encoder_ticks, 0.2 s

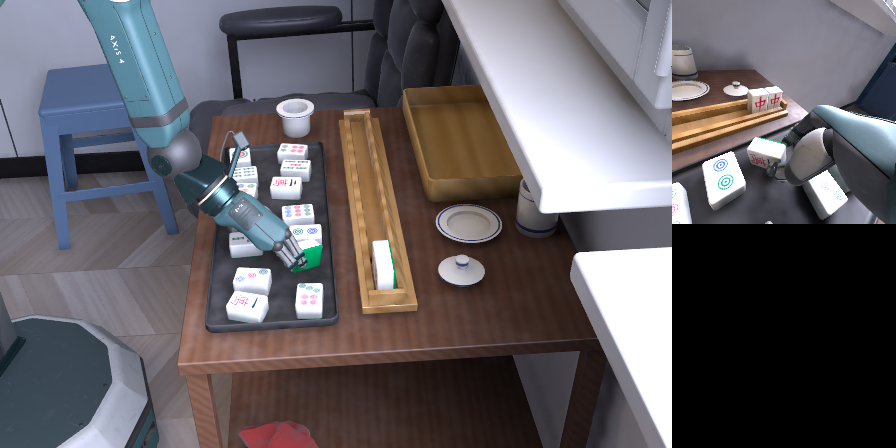R joints 10 77 91 -34 42, 667 -70 37, 33 35 -88, 74 -67 1, 12, tips 15 26 124, 15 63 126, 6 44 71. Torso joints 734. Camera 930 -972 779, -17 79 -59, 98 19 -3
2159,2921,3082,1661,2525,12,15,26,124,15,63,126,6,44,71,734

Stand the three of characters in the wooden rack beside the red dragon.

2151,2878,3040,1835,2267,0,15,33,123,16,56,124,6,44,68,734
